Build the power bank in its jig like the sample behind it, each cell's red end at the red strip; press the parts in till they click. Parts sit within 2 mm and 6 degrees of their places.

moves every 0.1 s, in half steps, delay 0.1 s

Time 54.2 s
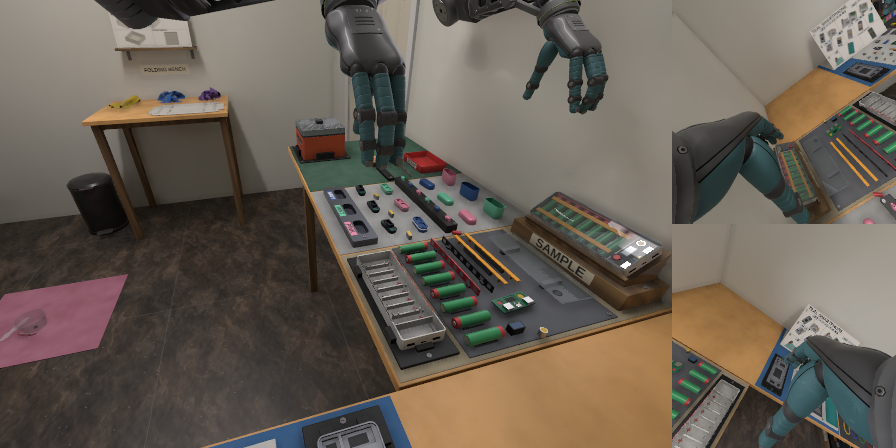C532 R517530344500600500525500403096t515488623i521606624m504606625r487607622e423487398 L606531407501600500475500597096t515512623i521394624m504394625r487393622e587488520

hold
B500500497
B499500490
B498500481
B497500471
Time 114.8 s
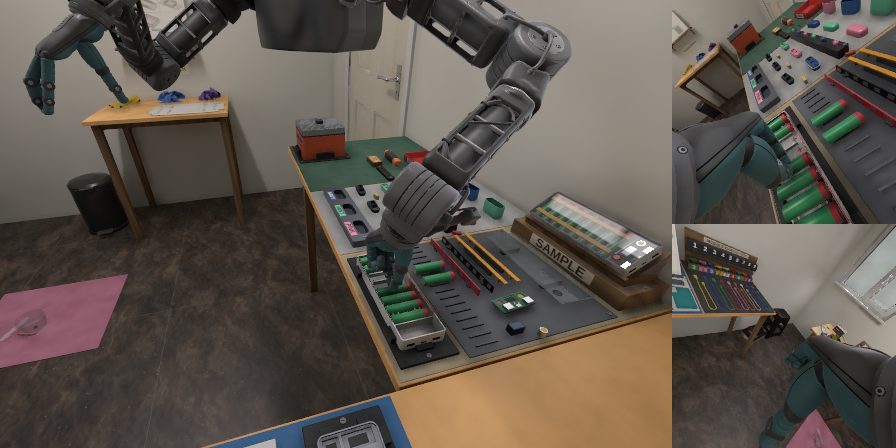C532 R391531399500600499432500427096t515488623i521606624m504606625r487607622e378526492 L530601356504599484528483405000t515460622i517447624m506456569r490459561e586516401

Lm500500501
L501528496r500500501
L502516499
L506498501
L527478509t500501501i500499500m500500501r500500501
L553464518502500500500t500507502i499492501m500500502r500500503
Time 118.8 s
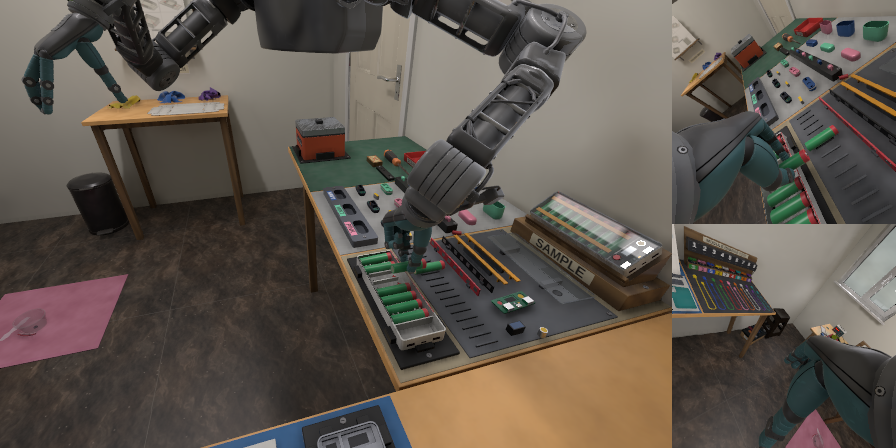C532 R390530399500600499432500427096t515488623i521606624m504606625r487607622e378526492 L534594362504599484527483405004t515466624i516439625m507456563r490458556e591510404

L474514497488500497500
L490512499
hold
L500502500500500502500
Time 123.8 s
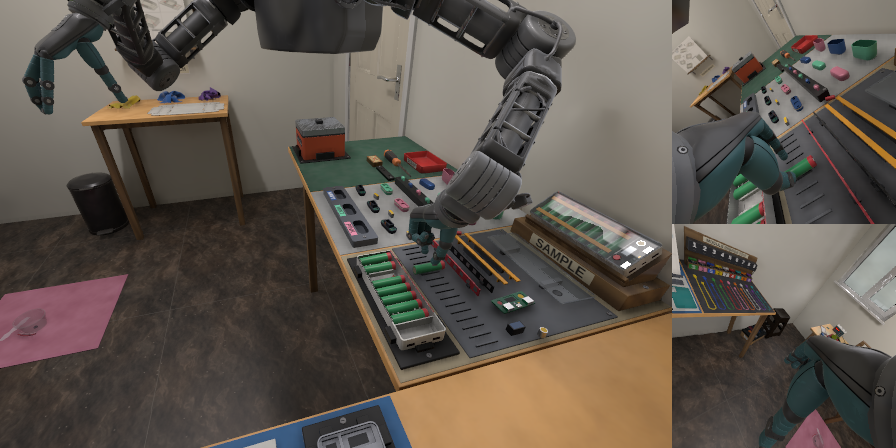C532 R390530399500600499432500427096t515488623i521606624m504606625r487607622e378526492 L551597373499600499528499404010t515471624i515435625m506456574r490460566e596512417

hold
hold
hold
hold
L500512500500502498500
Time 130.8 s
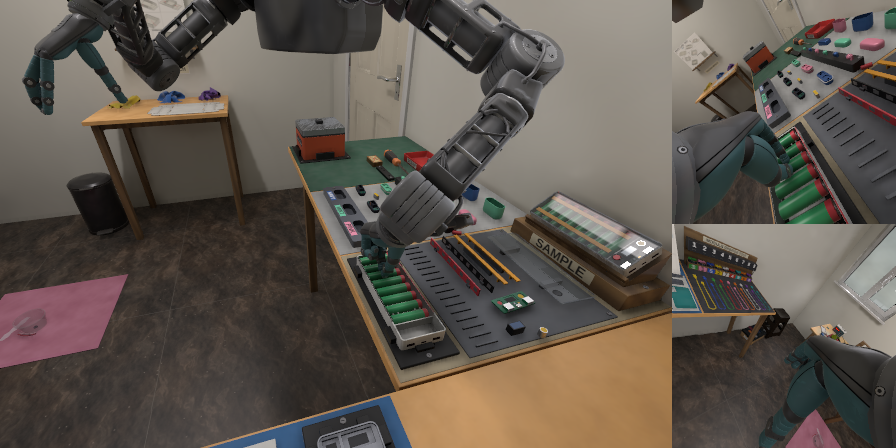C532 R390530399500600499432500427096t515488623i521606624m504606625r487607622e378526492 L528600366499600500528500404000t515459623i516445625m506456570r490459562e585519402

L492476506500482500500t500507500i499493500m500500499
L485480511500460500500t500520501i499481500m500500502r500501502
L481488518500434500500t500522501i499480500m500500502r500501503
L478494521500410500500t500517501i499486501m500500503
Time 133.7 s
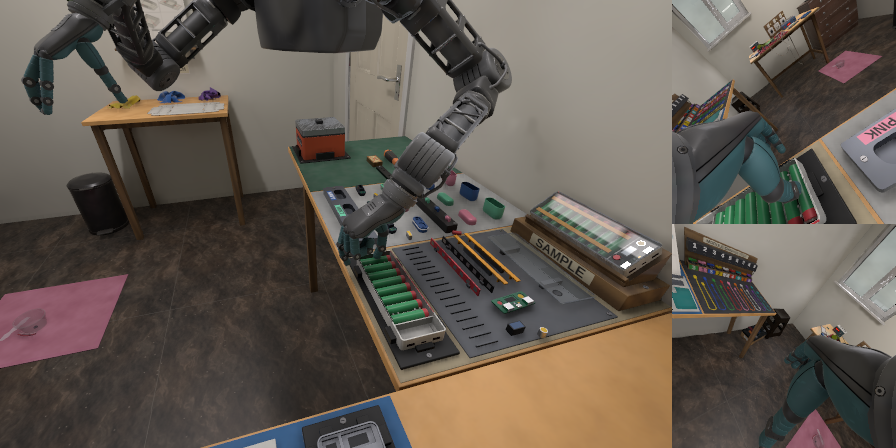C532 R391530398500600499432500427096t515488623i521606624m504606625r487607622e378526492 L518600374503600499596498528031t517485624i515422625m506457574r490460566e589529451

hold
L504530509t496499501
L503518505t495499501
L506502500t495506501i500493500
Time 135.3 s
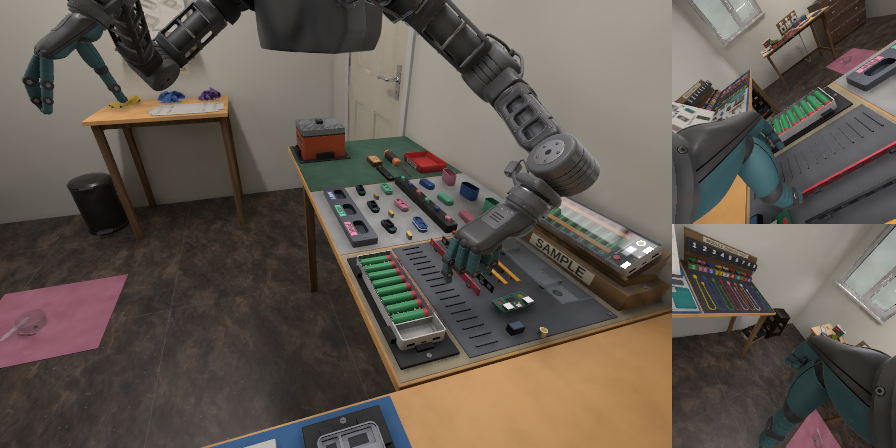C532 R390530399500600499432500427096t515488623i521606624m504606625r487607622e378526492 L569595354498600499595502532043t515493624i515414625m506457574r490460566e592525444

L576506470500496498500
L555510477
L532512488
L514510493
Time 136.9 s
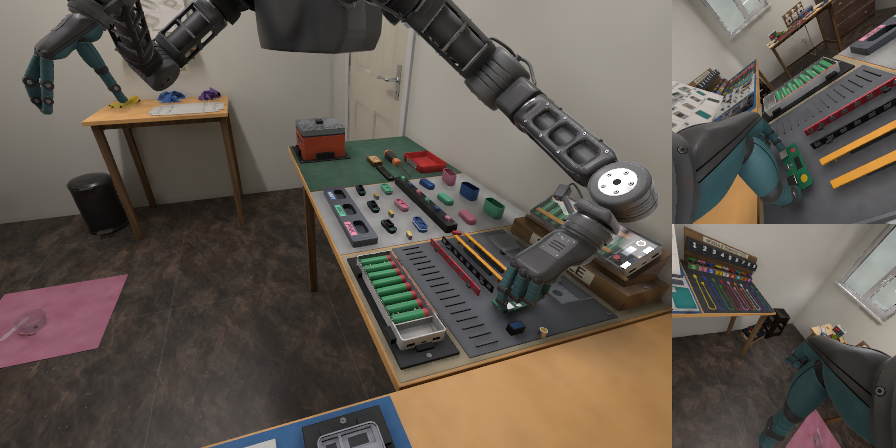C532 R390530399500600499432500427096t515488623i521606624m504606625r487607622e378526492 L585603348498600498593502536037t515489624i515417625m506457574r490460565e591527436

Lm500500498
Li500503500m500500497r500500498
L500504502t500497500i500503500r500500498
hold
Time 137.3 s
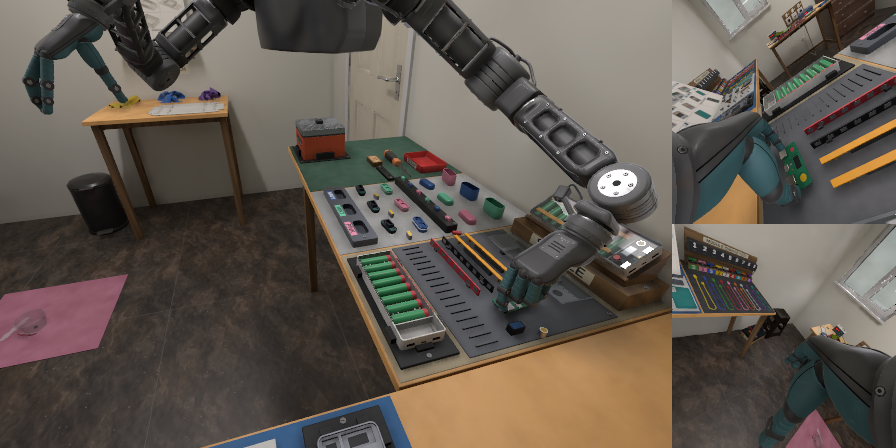C532 R390530399500600499432500427096t515488623i521606624m504606625r487607622e378526492 L585603348499600498593502536037t515489624i515418625m506457571r490460564e591527436

Lm500500499
L500502502
L500494502
L498482501e510488502
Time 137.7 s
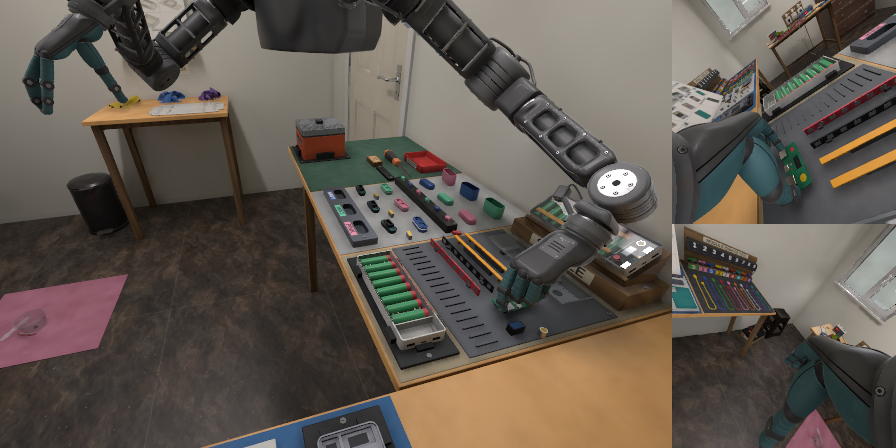C532 R390530399500600499432500427096t515488623i521606624m504606625r487607622e378526492 L585602348499600498593502536036t514489624i515418625m506457571r490460563e591527437

L489466495
L474456489
L445466480500502500500
L423484472
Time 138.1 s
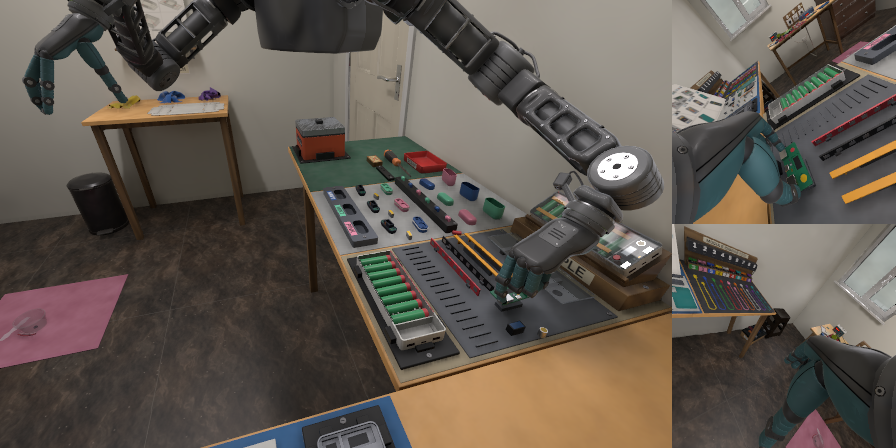C532 R391530399500600499432500427096t515488623i521606624m504606625r487607622e378526492 L579595346499600498594502535036t514489624i515418625m506457571r490460563e593525437

L409494467500504502500
L409498467500506502500
L411498467
L411498467500504500500e490504458
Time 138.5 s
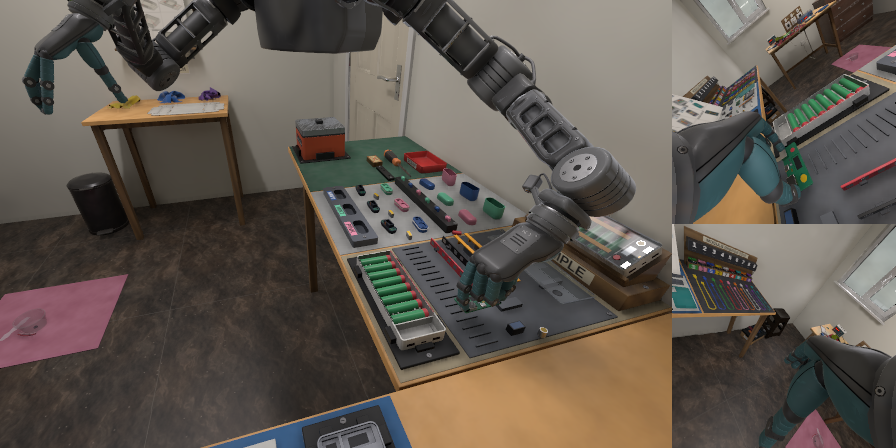C532 R390530399500600499432500427096t515488623i521606624m504606625r487607622e378526492 L559594339498600498595502532036t514489624i515418625m506457571r490460563e590527431

L413500467500506500500
L419500469500506500500
L432504474500504502500
L449508483500504502500
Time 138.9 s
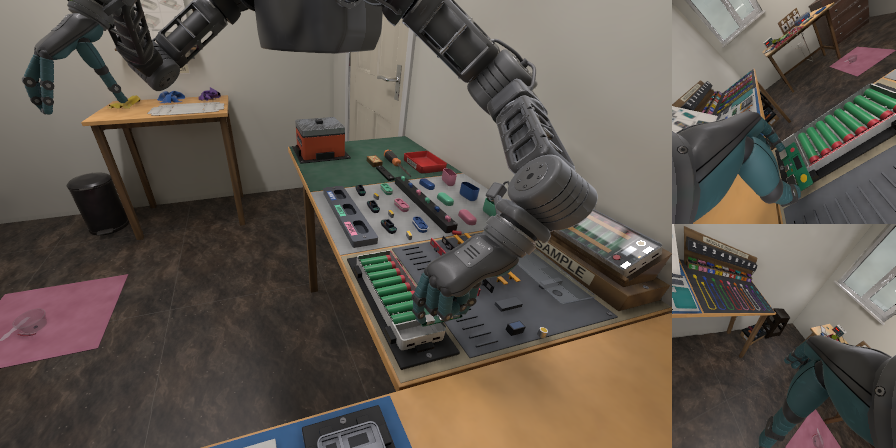C532 R390530399500600499432500427096t515488623i521606624m504606625r487607622e378526492 L542594332498600499596502529036t514489624i515418625m506457571r490460563e587528422

L471510491
L489508495
hold
hold
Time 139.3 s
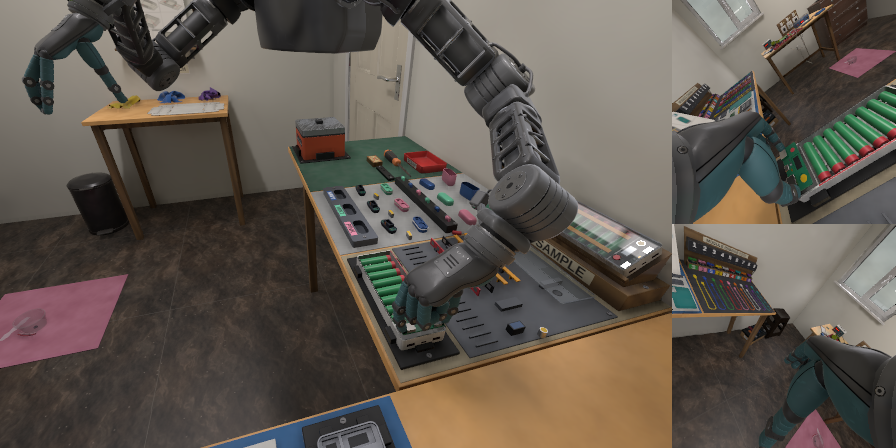C532 R390530399500600499432500427096t515488623i521606624m504606625r487607622e378526492 L538596330498600499596502528036t514489624i515418625m506457571r490460563e585529419

hold
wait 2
L500506500499498498500
L500510502495496495500
L500510502
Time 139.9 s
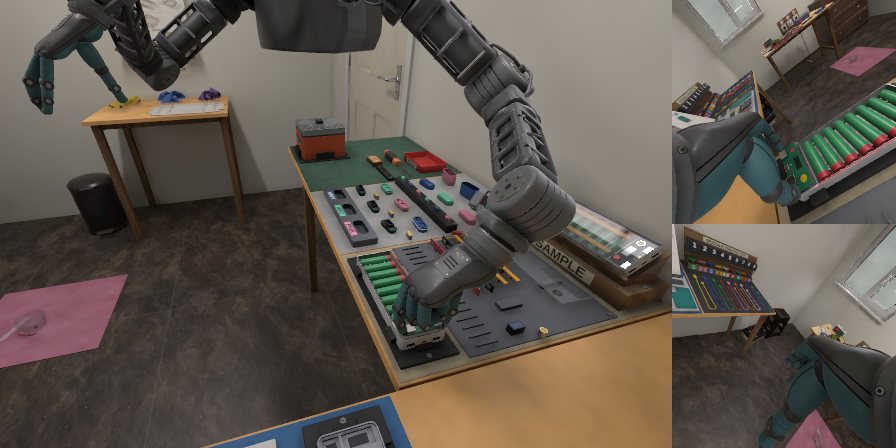C532 R390530399500600499432500427096t515488623i521606624m504606625r487607622e378526492 L539597330500600497596501529036t514489624i515418625m506457571r490460563e585530420

L500506500
L500504498t500499500i500501500
Lt500501500i500499500
L500498502t500503500i500497500
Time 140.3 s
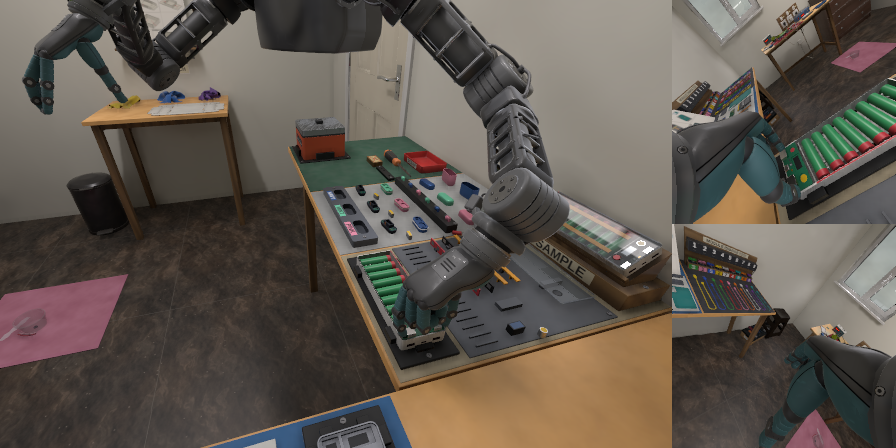C532 R390530399500600499432500427096t515488623i521606624m504606625r487607622e378526492 L539598330500600496596501529037t514489624i515418625m506457571r490460563e585530420

hold
L500496500i500498500m500500501r500500501
Lm500500502r500500502
Lm500500503r500500502
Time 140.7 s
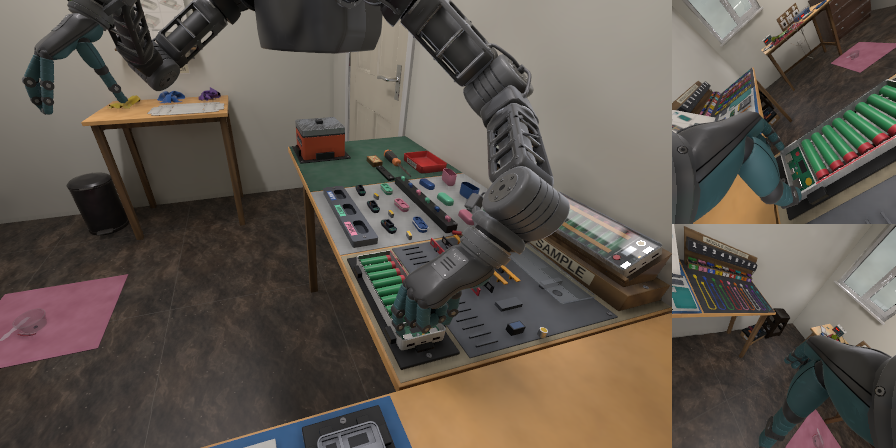C532 R390530399500600499432500427096t515488623i521606624m504606625r487607622e378526492 L539598331500600496596501529041t514492624i515415625m506457572r490460564e585530420

Lr500500502
L498500500t500494500i500506500m500500502
L492500498
L482502497502502499500i500505500
L469506498t501497500i501504500
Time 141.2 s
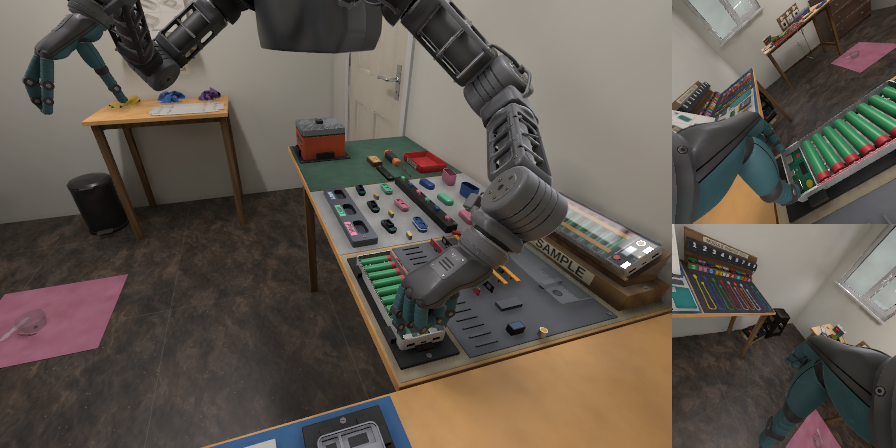C532 R390530399500600499432500427096t515488623i521606624m504606625r487607622e378526492 L537598330501600497596500529033t514486624i515421625m506457574r490460566e585530419

L462512496504502501500t501485498i501515498m500500498r500500498
L469516498t501495500i501506500m500500499r500500499
L484516498t500503501i500495501m500500501r500500501
L496516501i499491501m500500501
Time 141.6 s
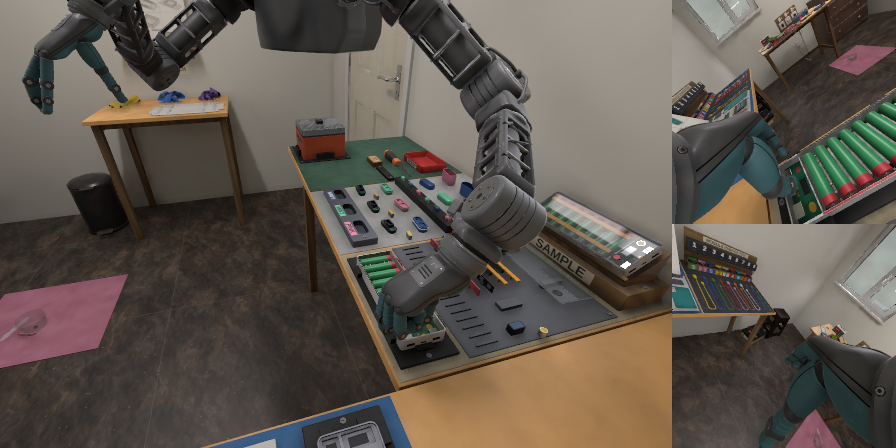C532 R390530399500600499432500427096t515488623i521606624m504606625r487607622e378526492 L531601330500600499596500528023t515480624i516427625m506457574r490460565e582531416

L500514502r500500501
L501514502
L503518503
L504524507t499500500
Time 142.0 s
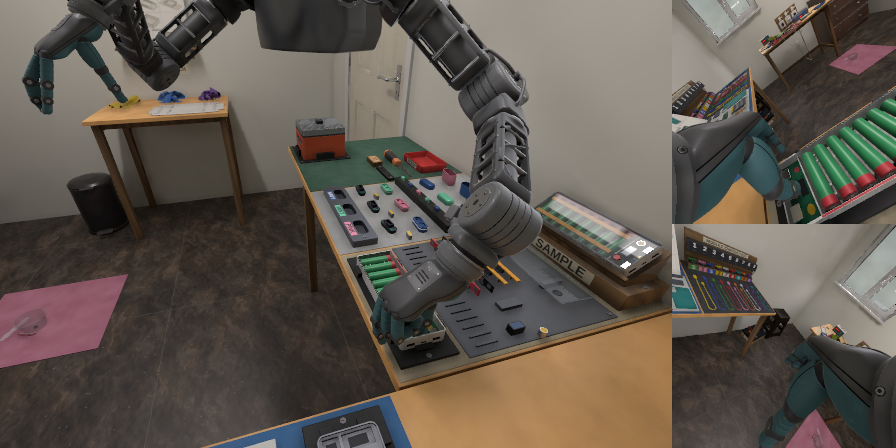C532 R390530399500600499432500427096t515488623i521606624m504606625r487607622e378526492 L531602330501600499596500528030t517485625i515422625m506457574r490460566e582532416

L503530511
L503530511502500500500t497500500
hold
hold
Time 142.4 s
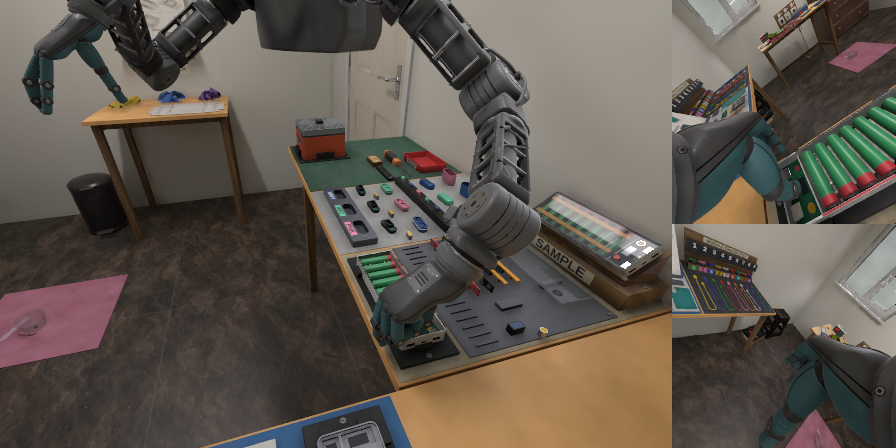C532 R391530398500600499432500427096t515488623i521606624m504606625r487607622e378526492 L531603329502600499596498529030t517484624i515422625m506457574r490460566e582532416

Lt496501501
L503524511
L502512507t495501501
L506496501
L524472502
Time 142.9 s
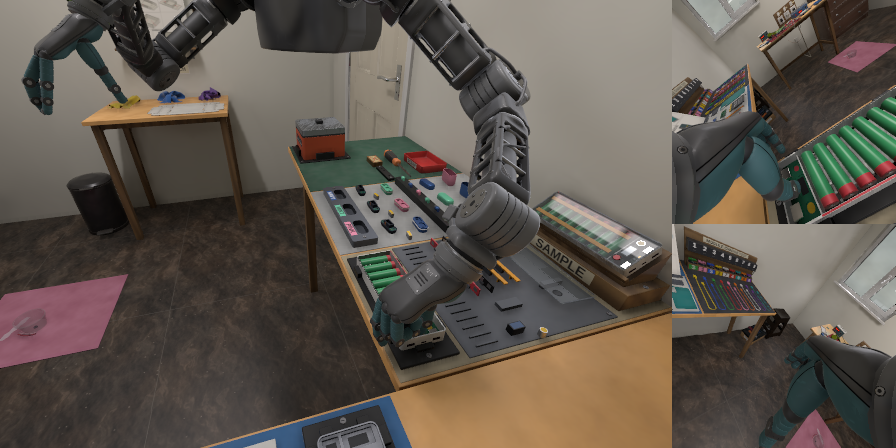C532 R390530399500600499432500427096t515488623i521606624m504606625r487607622e378526492 L531602330503600500596498528029t516484624i515422625m506457574r490460566e582531416

L547450502t499495500i500505500
L579458508t502494500
L602482512t502494500i500505500
L613496517t502494500i500505500
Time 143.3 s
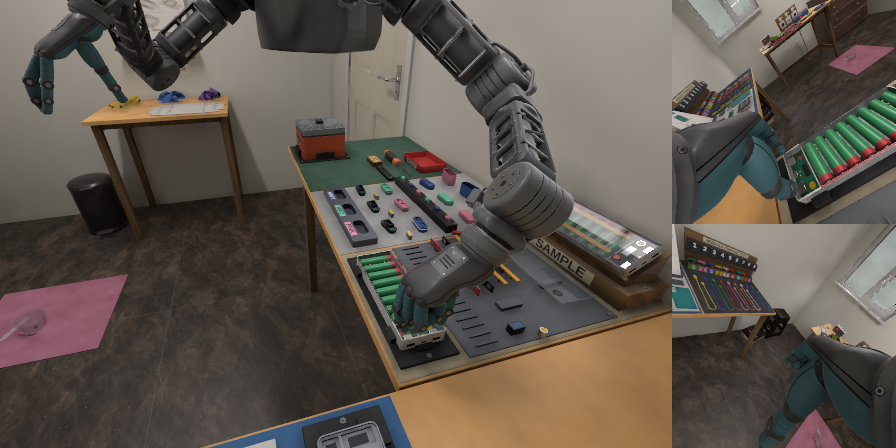C532 R390530399500600499432500427096t515488623i521606624m504606625r487607622e378526492 L543595331501600499596499528024t514480625i515426625m506457574r490460566e587528421

L614500515t501495499i500505499e519482521
L612502512t502478494i503521494m500500498r500500498e517482515
L604504512500500500500t501493498i501507499m500499500r500500499e513488507
L584512511t502484495i502514496m500500498r500500498
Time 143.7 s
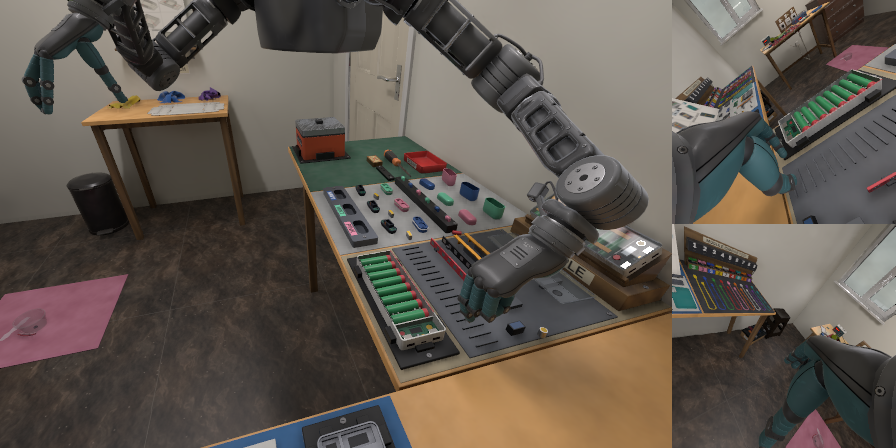C532 R390530399500600499432500427096t515488623i521606624m504606625r487607622e378526492 L568595334500600499596500528002t516466622i517440622m507457573r490460565e591525425

L560518507t499511503i498490503m500500501r500500501
L532516502
L515512500
L504508501
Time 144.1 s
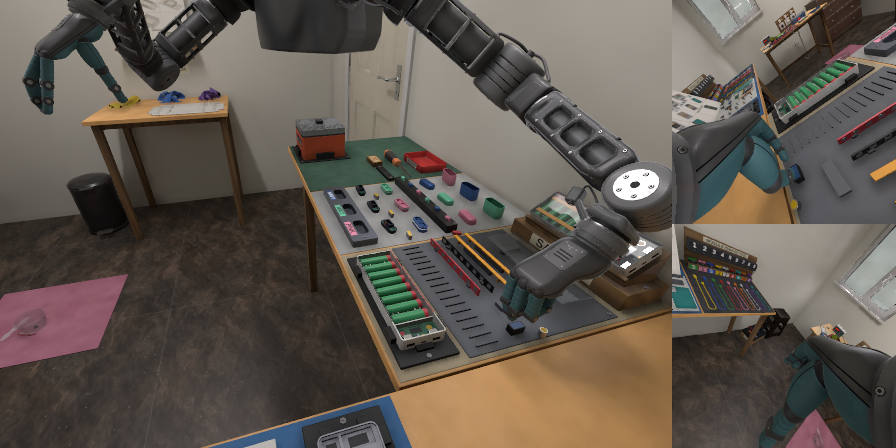C532 R390530399500600499432500427096t515488623i521606624m504606625r487607622e378526492 L579598336499600499596501528012t515472624i515434625m507457574r490460566e590525424

hold
Li500499500
hold
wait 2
L499510498500498500500
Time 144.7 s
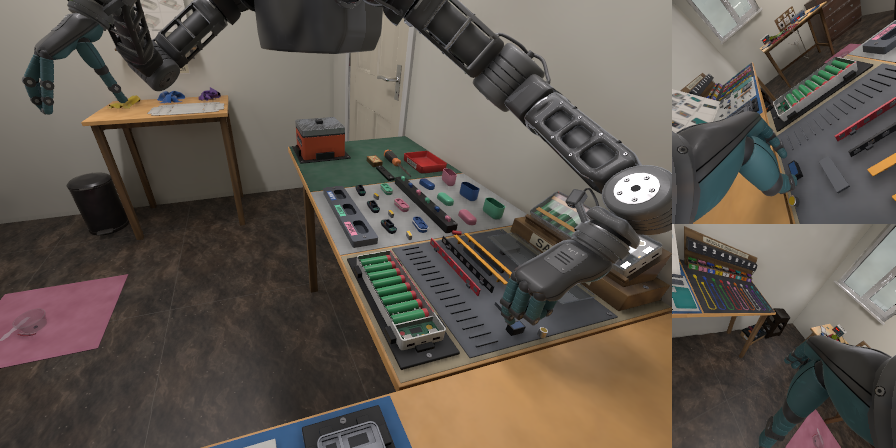C532 R390530399500600499432500427096t515488623i521606624m504606625r487607622e378526492 L579598336500600499596500528016t515475624i515431625m507457574r490460566e590525424

L499520498
L498522500
L500520500
L500514500
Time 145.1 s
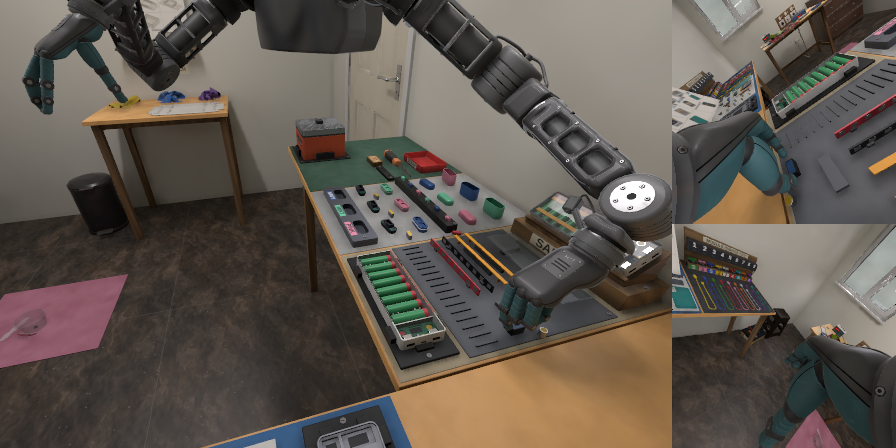C532 R390530399500600499432500427096t515488623i521606624m504606625r487607622e378526492 L579602336500600499596500529016t515475624i515431625m507457574r490460566e589526422

L500510500t500495500i500504500
L500506500
Li500504500
Lt500496499i500503499m500500499r500500499
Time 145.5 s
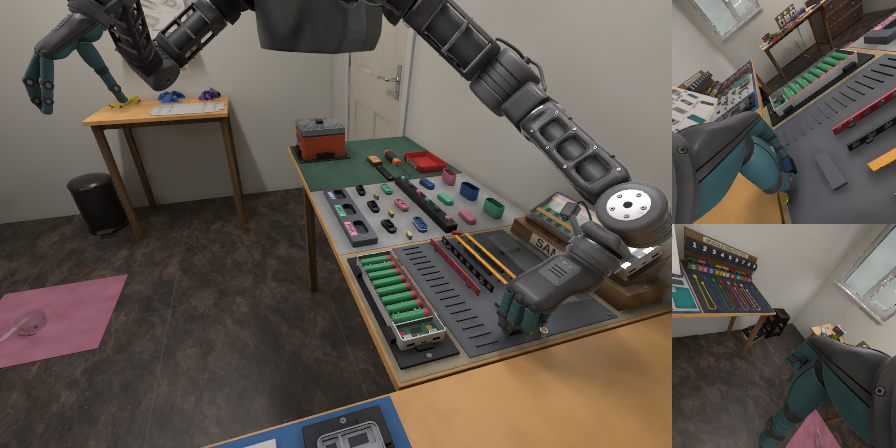C532 R390530399500600499432500427096t515488623i521606624m504606625r487607622e378526492 L579604336500600499596500529011t515471625i515434625m507457574r490460566e588527422

Li500503499m500500497r500500497
L500502500t500495499i500504499
Lm500500497r500500497
L500498500m500500497r500499498
L500490500r500499498
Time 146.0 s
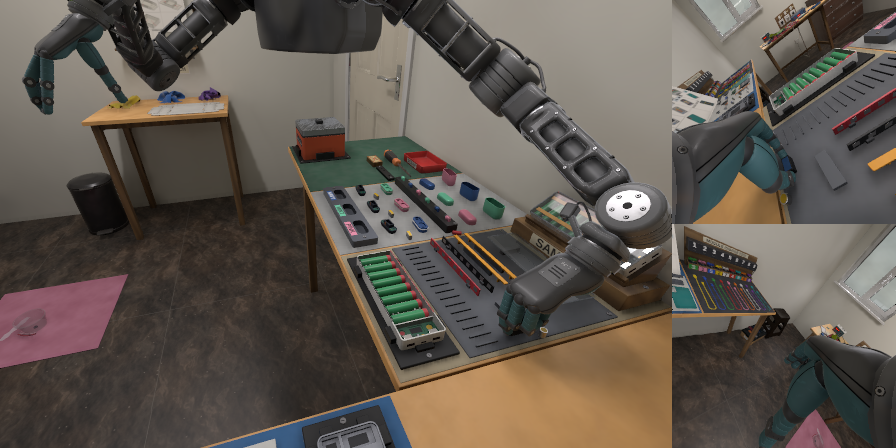C532 R390530399500600499432500427096t515488623i521606624m504606625r487607622e378526492 L579604336500600499596500529010t515470624i515435625m507456570r490460562e588527422

L498478500i501504499
L488460499
L473450499
L443460498
